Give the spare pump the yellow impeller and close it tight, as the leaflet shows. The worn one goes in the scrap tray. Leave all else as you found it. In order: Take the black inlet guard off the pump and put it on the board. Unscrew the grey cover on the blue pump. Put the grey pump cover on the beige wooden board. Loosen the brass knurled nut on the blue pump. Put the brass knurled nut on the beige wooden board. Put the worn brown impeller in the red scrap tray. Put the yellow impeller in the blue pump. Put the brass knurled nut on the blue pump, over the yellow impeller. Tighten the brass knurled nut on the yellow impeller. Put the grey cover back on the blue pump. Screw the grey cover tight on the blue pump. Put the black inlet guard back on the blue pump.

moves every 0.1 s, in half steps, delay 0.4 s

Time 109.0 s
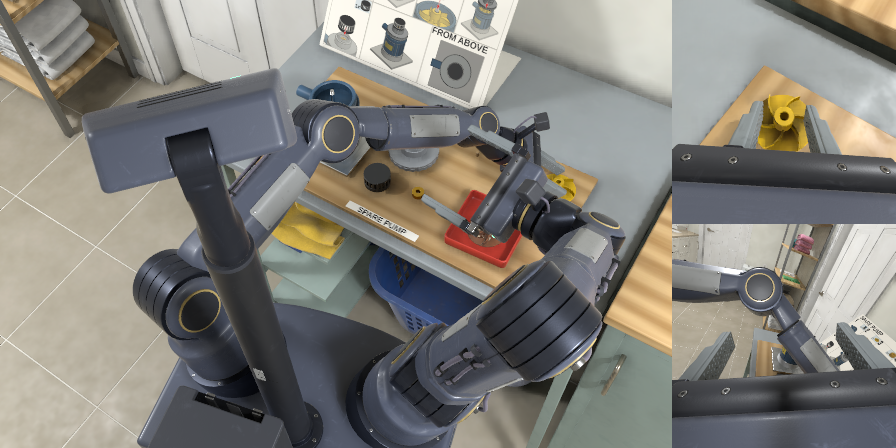C556 R525721422427507568560458569110e536666331 L588802470575566491488500401044e479729448

L498498498500500500460
hold
hold
hold
hold
hold
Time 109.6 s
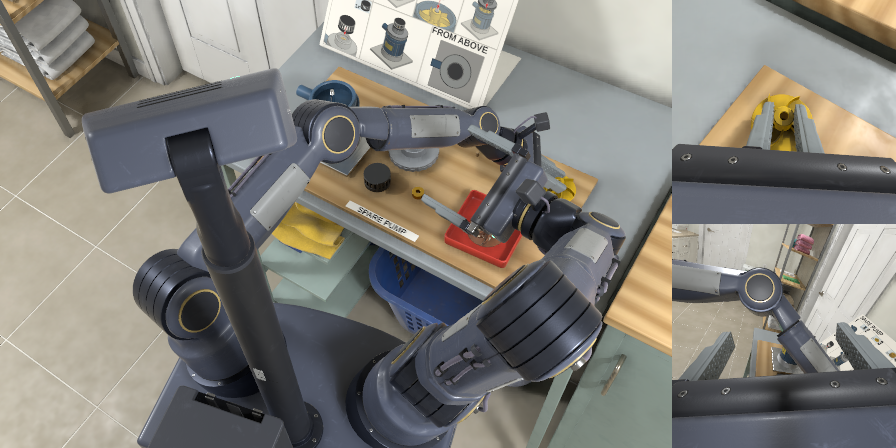C556 R525721422427507568560458569110e536666331 L588802470575566491488500401021e479730448

hold
L498468498
L496438499
L486416503500498500500
L474410505500496500500
L456414513500492500500
L437430520500490500500
L420450528500486500500
L410464530500484500500
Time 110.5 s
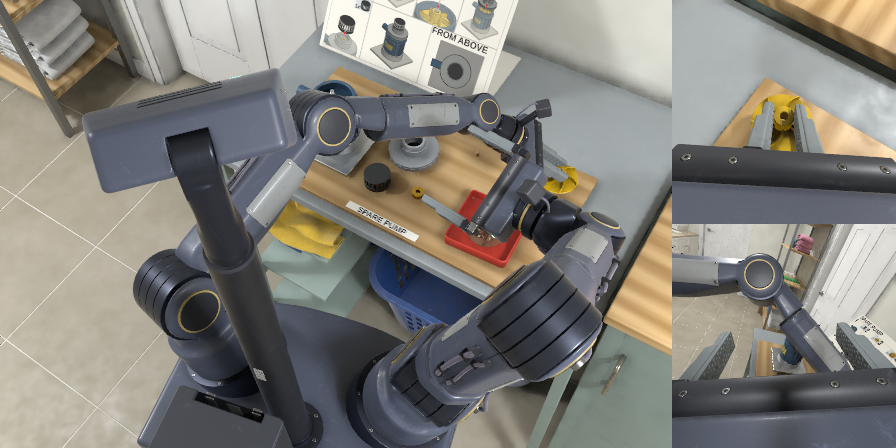C556 R525721422427507568560458569110e536666331 L587791471575566492489500401021e477721447

L406472531500484500500e424452509
L406476531500484502500e426458506
L406478531498484502500e429462500
L405476533498484500500e430464495
L405476533500484500500
